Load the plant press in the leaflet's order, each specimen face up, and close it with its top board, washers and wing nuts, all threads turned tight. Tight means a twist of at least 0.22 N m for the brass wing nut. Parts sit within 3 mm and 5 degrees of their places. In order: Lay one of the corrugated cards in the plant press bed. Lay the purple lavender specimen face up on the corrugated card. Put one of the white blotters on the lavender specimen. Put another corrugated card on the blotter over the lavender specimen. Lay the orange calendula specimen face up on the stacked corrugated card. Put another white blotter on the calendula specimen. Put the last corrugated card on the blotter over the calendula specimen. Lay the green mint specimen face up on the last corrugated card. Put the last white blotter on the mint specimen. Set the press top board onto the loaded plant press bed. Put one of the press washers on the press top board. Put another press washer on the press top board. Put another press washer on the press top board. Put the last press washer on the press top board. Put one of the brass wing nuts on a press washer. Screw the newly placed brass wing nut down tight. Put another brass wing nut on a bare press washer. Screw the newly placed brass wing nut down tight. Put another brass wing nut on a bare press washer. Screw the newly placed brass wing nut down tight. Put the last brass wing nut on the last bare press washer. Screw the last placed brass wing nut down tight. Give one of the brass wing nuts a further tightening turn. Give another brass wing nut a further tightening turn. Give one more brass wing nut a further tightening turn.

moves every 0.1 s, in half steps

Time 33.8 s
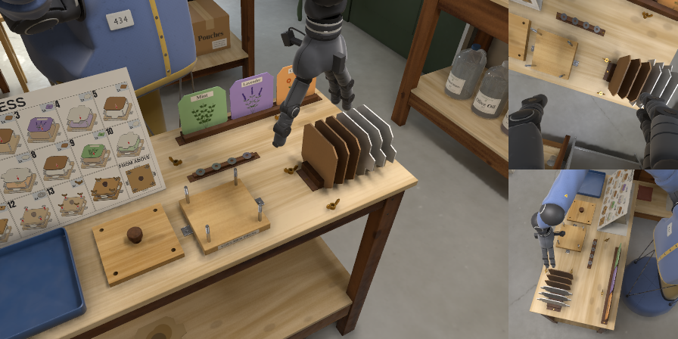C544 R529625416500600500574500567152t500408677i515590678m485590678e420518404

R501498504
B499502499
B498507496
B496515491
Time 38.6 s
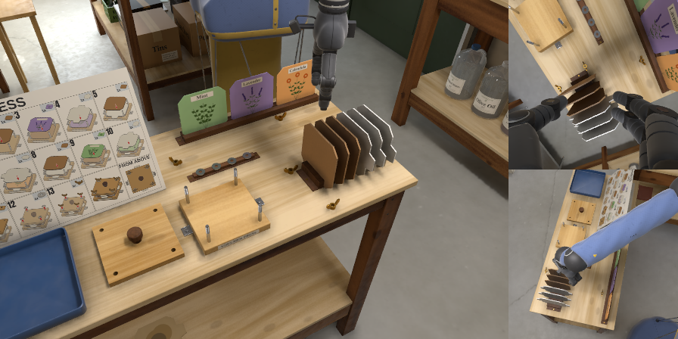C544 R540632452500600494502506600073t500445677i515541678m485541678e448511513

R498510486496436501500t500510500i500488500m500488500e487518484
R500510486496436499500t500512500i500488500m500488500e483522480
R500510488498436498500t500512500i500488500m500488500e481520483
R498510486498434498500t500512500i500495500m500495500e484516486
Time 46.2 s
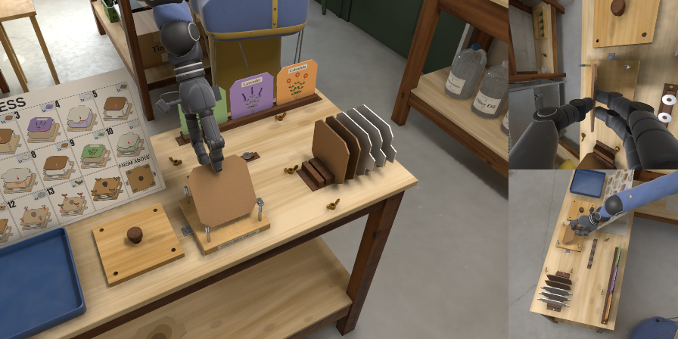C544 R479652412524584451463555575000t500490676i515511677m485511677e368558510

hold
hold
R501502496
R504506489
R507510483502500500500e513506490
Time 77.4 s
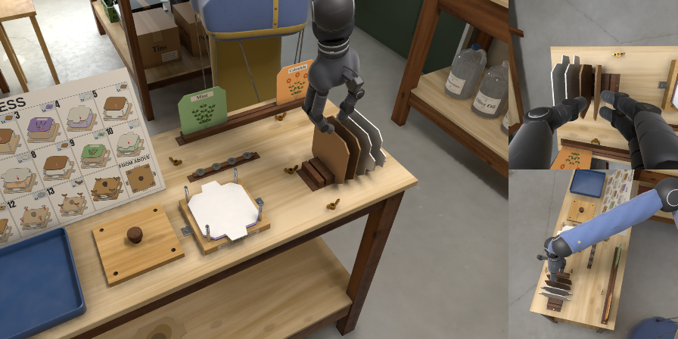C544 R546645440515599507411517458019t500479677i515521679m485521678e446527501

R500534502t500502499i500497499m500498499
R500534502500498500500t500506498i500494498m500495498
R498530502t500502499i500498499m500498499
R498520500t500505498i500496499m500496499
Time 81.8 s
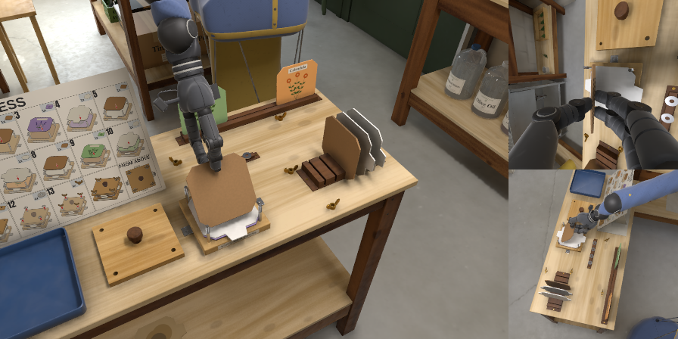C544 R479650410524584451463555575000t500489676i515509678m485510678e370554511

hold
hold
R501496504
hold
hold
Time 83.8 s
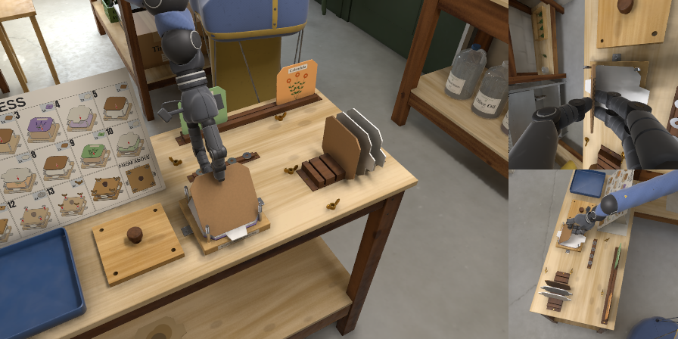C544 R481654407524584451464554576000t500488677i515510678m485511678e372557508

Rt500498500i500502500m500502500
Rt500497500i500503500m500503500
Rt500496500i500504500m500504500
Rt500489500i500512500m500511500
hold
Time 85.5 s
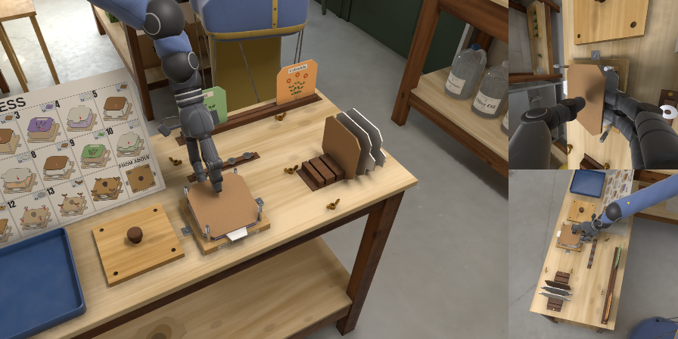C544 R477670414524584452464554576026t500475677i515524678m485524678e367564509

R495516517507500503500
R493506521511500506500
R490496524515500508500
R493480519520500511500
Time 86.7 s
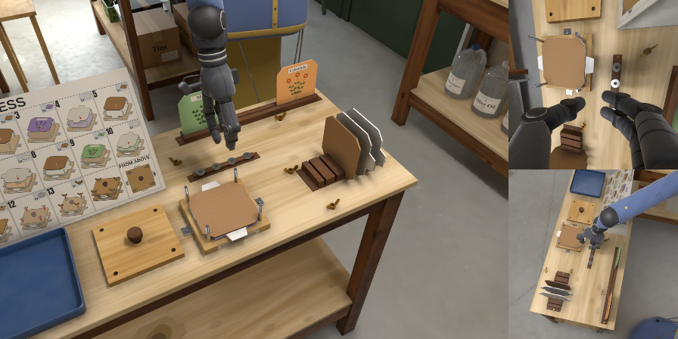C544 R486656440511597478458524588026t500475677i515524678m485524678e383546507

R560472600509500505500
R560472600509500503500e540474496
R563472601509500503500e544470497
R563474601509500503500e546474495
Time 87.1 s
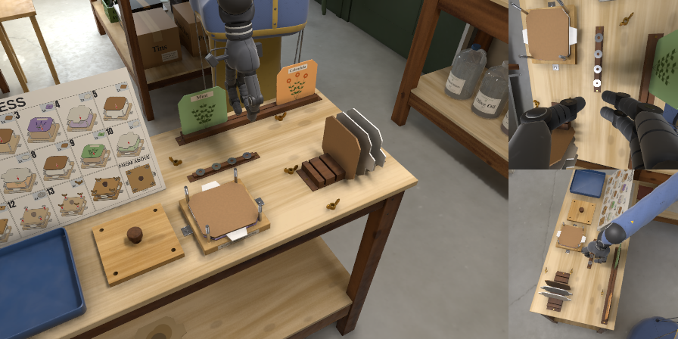C544 R498651460508598483458519589026t500475677i515524678m485524678e390540506

R563476603509498505500e550472494
R561478602509498505500
R561478604509500503500
R563478603507500503500
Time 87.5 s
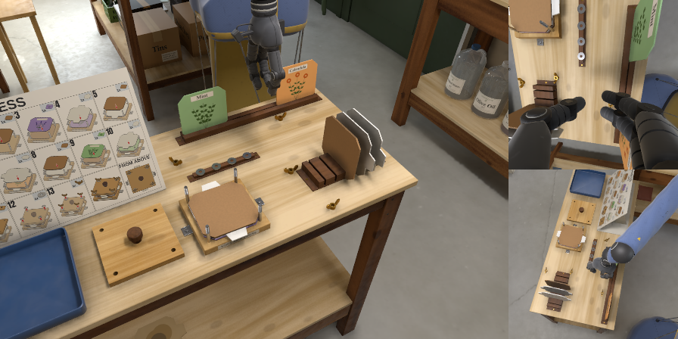C544 R511646481506599488457514589026t500475677i515524678m485524678e401534505

R563480601507500503500e562476496
R562482599509500505500e566476496
R563484601511500504500e568480495
R558488594513500504500e566486494
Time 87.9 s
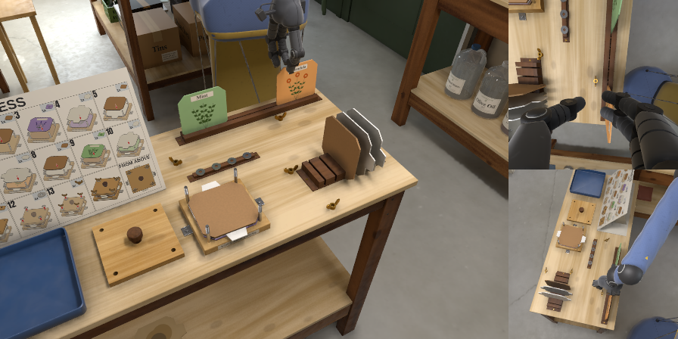C544 R523643501503600493457508590026t500475677i515524678m485524678e416528504

R552492583513498504500
R538496563511498504500
R527498542509500503500
R513498520
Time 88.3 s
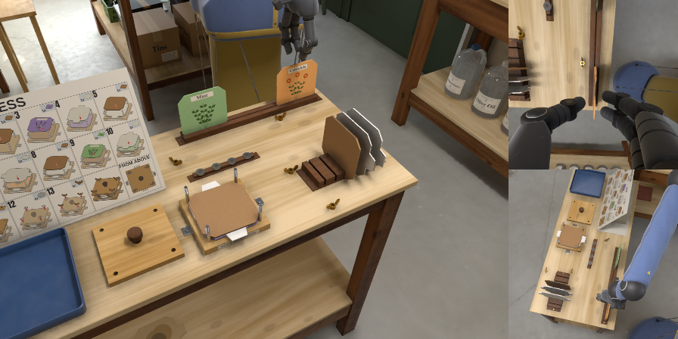C544 R531642515500600499457501590026t500475677i515524678m485524678e427526503

R506498509
hold
hold
hold
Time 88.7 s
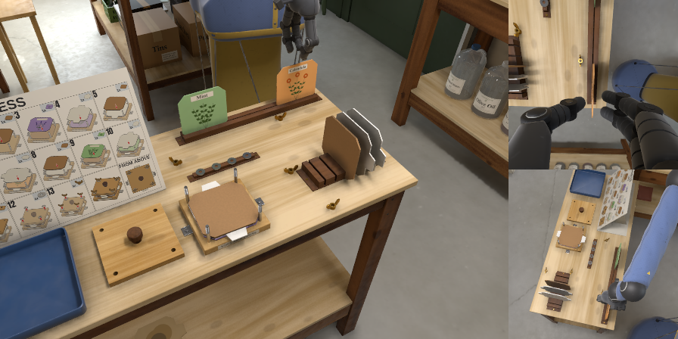C544 R532642515500600500457500590026t500475677i515524678m485524678e427526503

R502504502500500502500t500505500i500494500m500495500
R502512502
R502524502t500505500i500494500m500495500
R500530502t500501500i500499500m500499500
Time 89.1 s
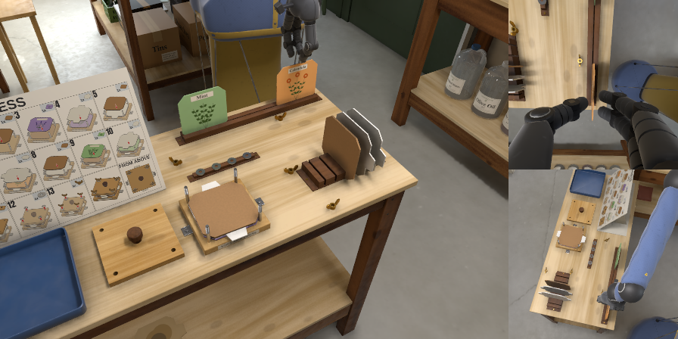C544 R532646515499600501457499590015t500480677i515518678m485519678e429528502

R501532504t500505499i500496499m500496499
R501528504t500503500i500498500m500497500
R500524502t500504499i500496499m500496499
R500522502t500500501i500499500m500499500e499514492
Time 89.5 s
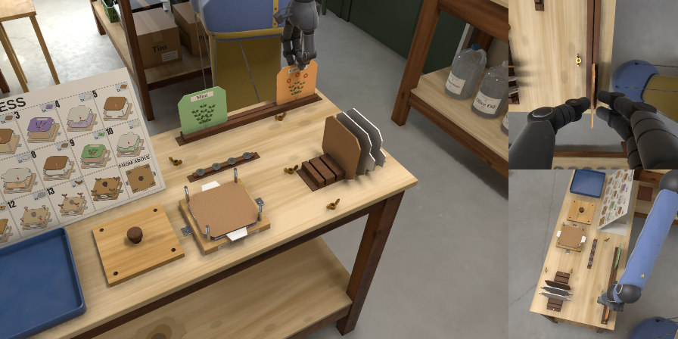C544 R532651515499600501457499590009t500484676i515515678m485516678e430532499

R502516502e499510494
R502510502t500499500i500501500e499508496
R502504502
hold
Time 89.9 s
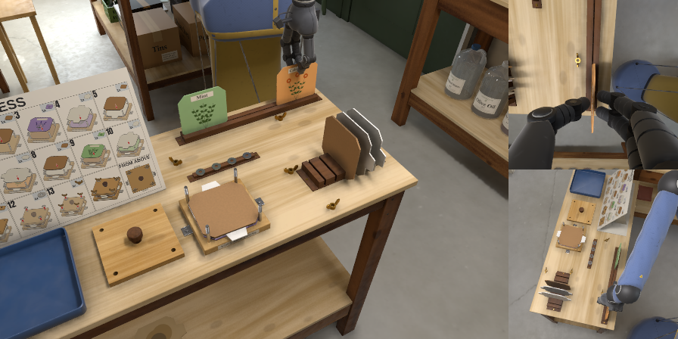C544 R532654515499600501457499590010t500483676i515515678m485515678e431533499

hold
Rt500504500i500496500m500497500
Rm500496500
Rt500504500i500496500m500496500
Rt500504500i500496500m500496500
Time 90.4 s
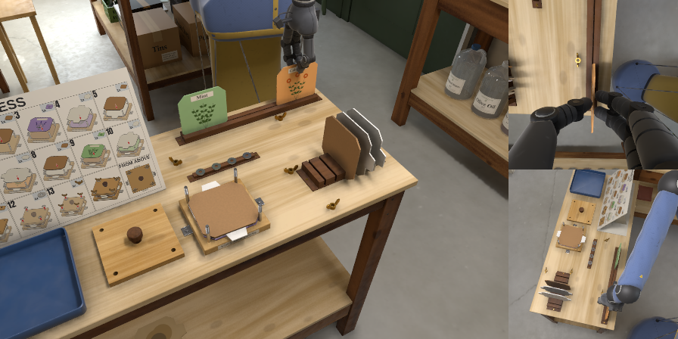C544 R532654515500600501457499590002t500487676i515511678m485512678e430533499

Rt500504500i500496500m500496500
Rt500499500i500499500m500501500
R501498504t500504497i500497498m500497498
Rt500510495i500493496m500492496
Rt500514494i500491496m500489496
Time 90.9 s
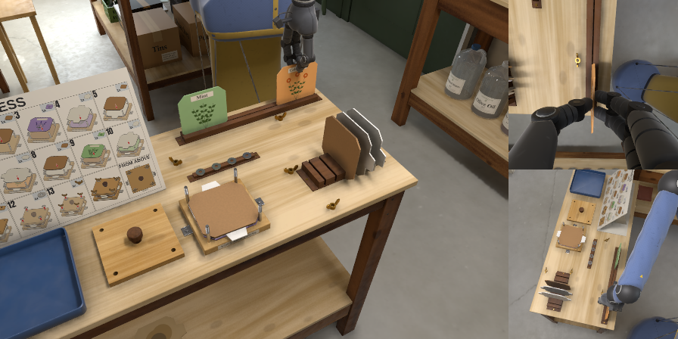C544 R532654515500600501457499590000t500489675i515509677m485510677e430533499

Rm500490496
hold
Ri500491496
R502494502
R503486504
R500476502
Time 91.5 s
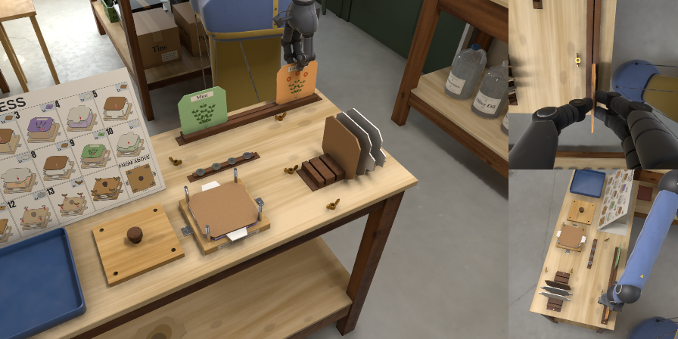C544 R532653515500600501457499590000t500490676i515509677m485510677e430532499

R498460498496500499500
R492448489491500495500
R481448469487500492500
R471456446480500491500e435480523
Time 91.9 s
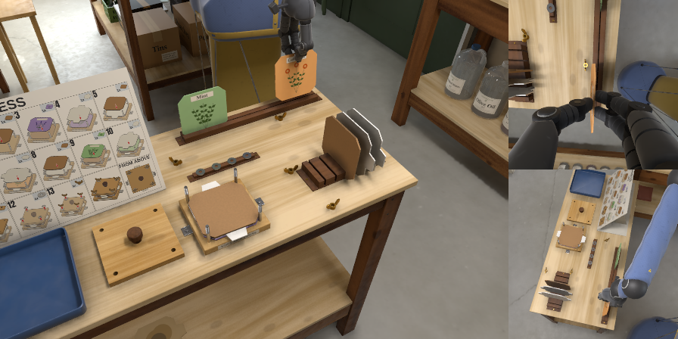C544 R529643510504600493457508590000t500490675i515509677m485510677e424528503

R459470423478500489500e425490522
R455478408478500489500
R449484399480500491500
R449486397483500493500
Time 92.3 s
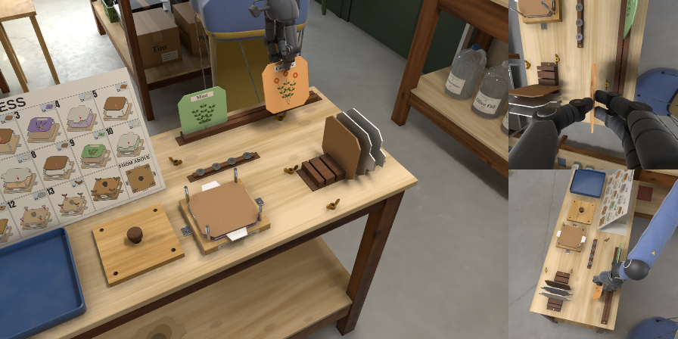C544 R519639490510597480458523588000t500490675i515509677m485510677e407528507

R449488397483500495500e423524510
R451488396483500495500e427524512
R451490396483500493500e427528512
R449490397483500493500e427534512
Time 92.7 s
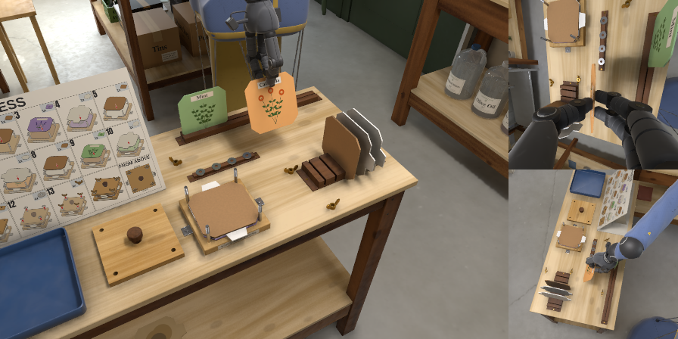C544 R508637468515594469459534585000t500490675i515509677m485510677e392532509

R449492397483500493500e431538511
R449494397485500492500e435540510
R449494395485500492500e439542510
R451494396483500493500e443542509
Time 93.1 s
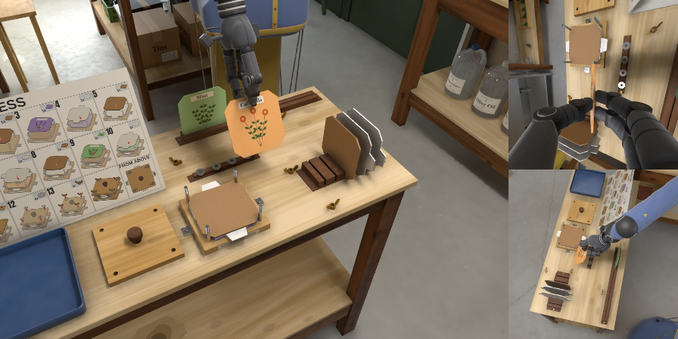C544 R497636446520590460461544581000t500490675i515509677m485510677e380539512

R449496395483500493500e448546506
R449496395485500494500e452542506
R449498397487502494500e462540504
R453504398e473536498
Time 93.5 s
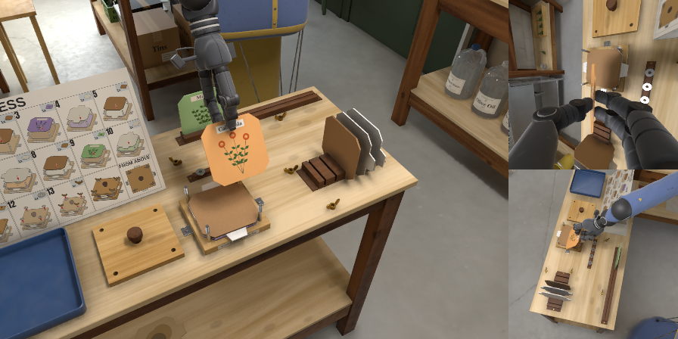C544 R485636424523585453463553577000t500490675i515509677m485510677e371547514

R459518411493500497500e483534495
R471530432e492534489
R481546458
R493550479
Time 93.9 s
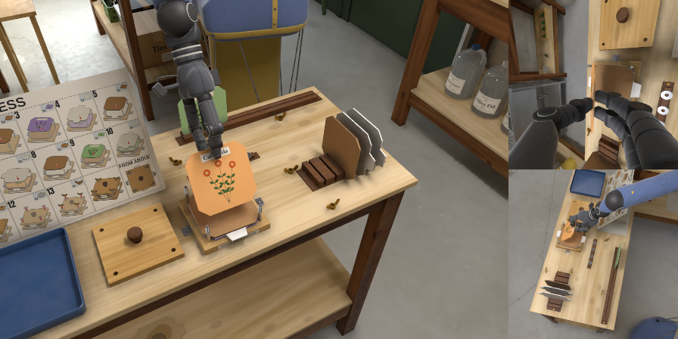C544 R479644411524584452463554576000t500490675i515509677m485510677e369553512

R499544494
R502528500
R503512504
hold
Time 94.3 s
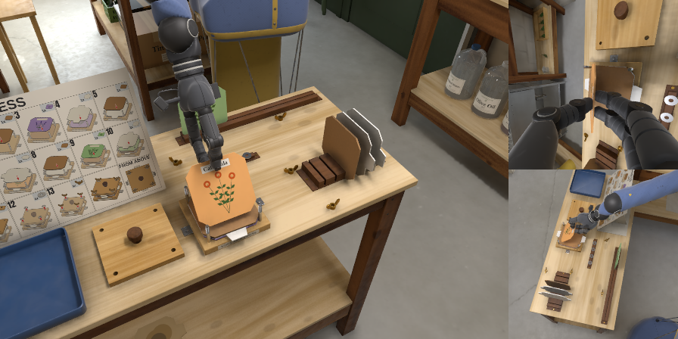C544 R479649410524584451463554575000t500490675i515509677m485510677e369557510

hold
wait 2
R504502497
R507506493502500500500
R510512488
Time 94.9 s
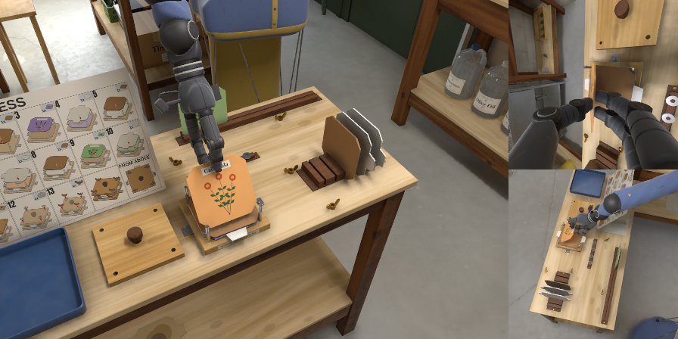C544 R480650410524584451463554576000t500490675i515509677m485510677e370557510

R512512486502498500500
R511508490502498500500
R507502495
hold
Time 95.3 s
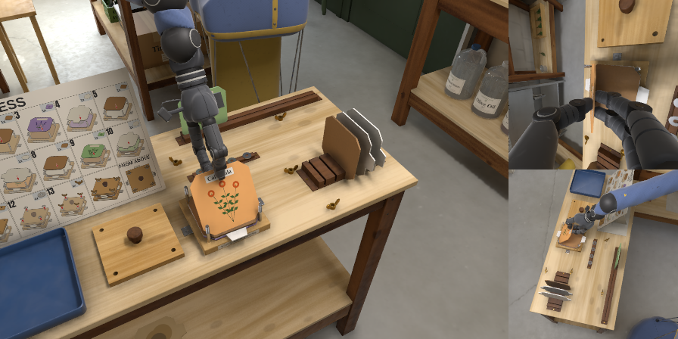C544 R481653407525585453463553576000t500490675i515509677m485510677e372558508

R502498502
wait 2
Rt500508496i500493497m500492497
Rt500503499i500498499m500497499
Rt500499500i500501500m500501500
Rt500498500i500502500m500502500
Rt500497500i500503500m500503500
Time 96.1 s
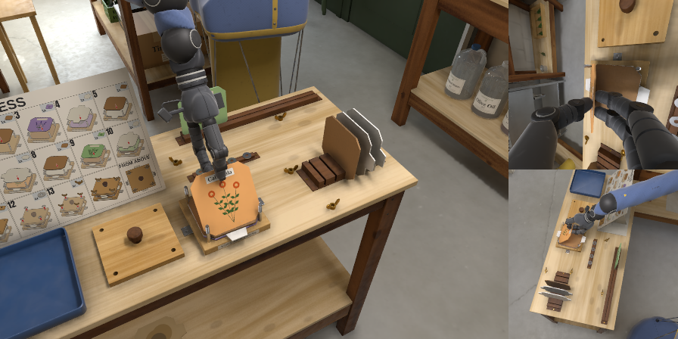C544 R481653407525585453463553576001t500488676i515511677m485512678e372558507

Rt500496500i500504500m500504500
Rt500489500i500511500m500511500
hold
Rt500493501i500507501
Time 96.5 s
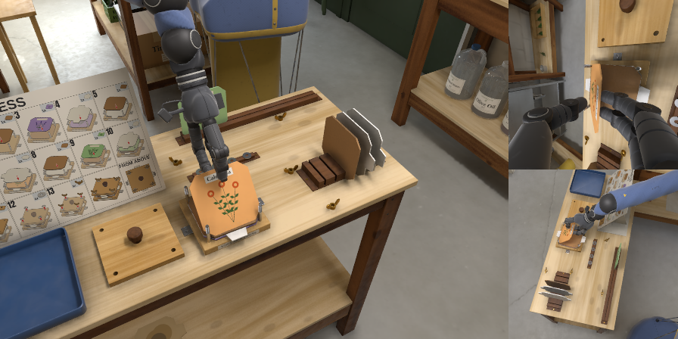C544 R481653407525585453463553576021t500477676i515521677m485522678e372559507

Rt500497501i500503501
R501498504
R498504511t500499500i500501500
R495512517
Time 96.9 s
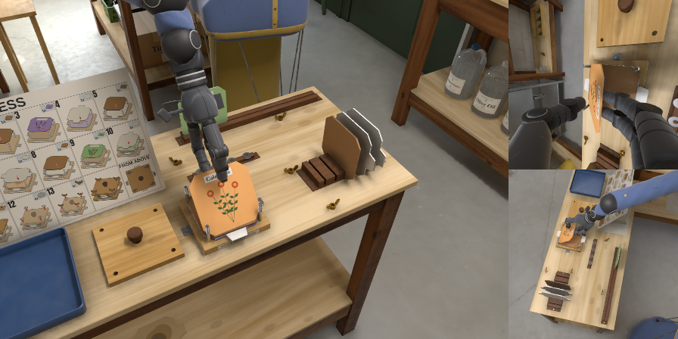C544 R481654408525585453463553576025t500475677i515523678m485523678e371559508

R490526526e486512504
R488540528
R488548526
R490552524
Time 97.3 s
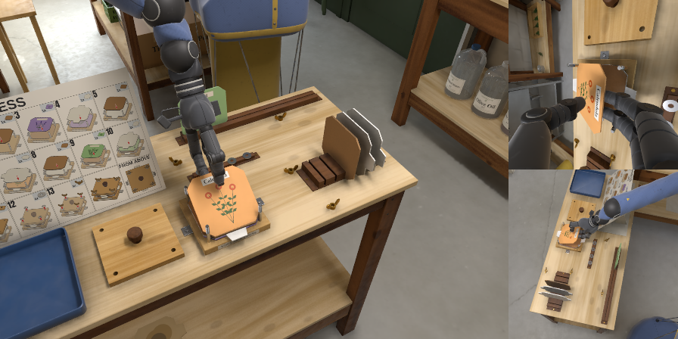C544 R478663413525585453463553576025t500475677i515523678m485523678e368562509

R493546517
R496540515502500502500
R496526513504500501500
R495518517507500503500
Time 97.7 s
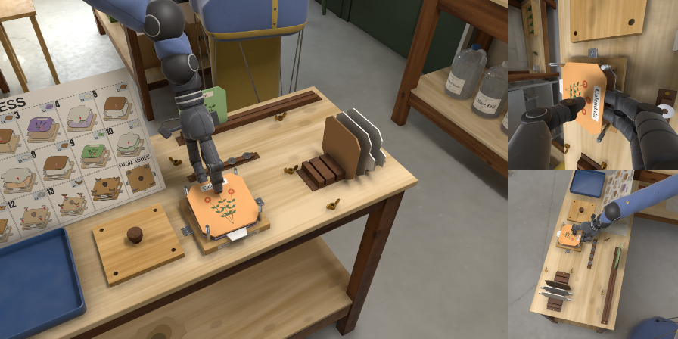C544 R477671415524586455463551577025t500475677i515523678m485523678e367566508

R491506522511500506500e510492496
R490496524515500508500e517482495
R493480521520500509500
R495466517522500513500
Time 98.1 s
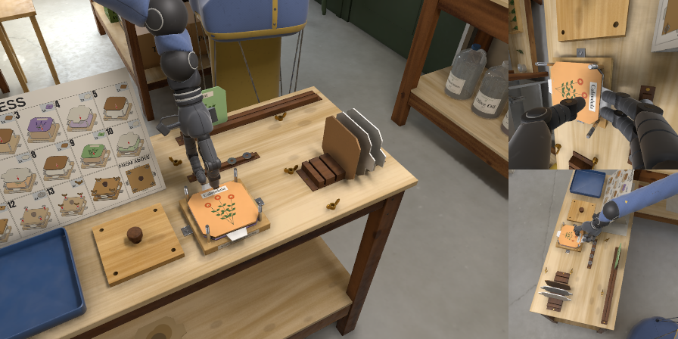C544 R475670420520591465460540582026t500475677i515523678m485523678e369563508

R508446515518500511500
R527432514513502508500
R552430520509504505500
R575436526505510503500e566458481
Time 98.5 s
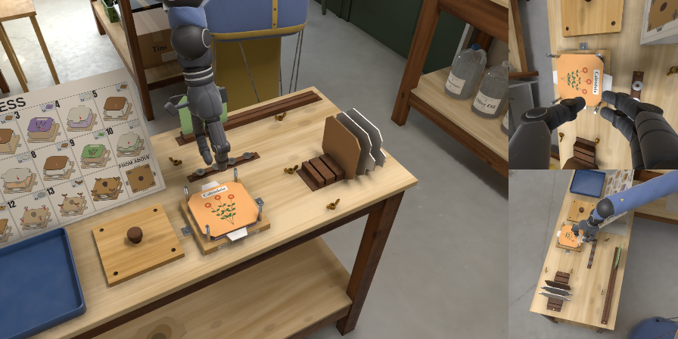C544 R481658423515595473460531586026t500475677i515523678m485523678e378555505

R590450530505522503500e583460475
R596458533504536501500e597466470
R601468537504550501500e610472468
R601470537504560501500e625474468
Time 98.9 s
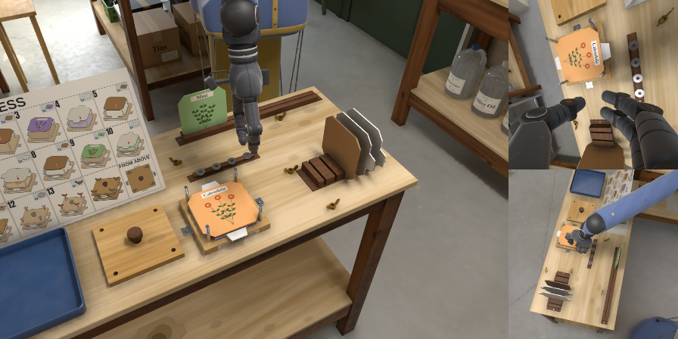C544 R501650430506596472487528595026t500475677i515523678m485523678e397546500

R597472535507562503500e629480471
R594472534507562503500e635470482
R597476535506564501500e648444503
R597476535506566499500e655424522
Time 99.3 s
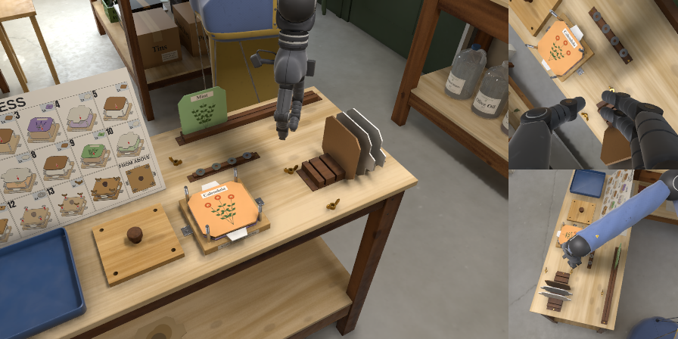C544 R521646436494597477530524592026t500475677i515523678m485523678e425538497

R599476535506566499500e657428532
R596478533504566499500e644454528
R594484534504564497500e629480520
R596486533505564495500e623494519
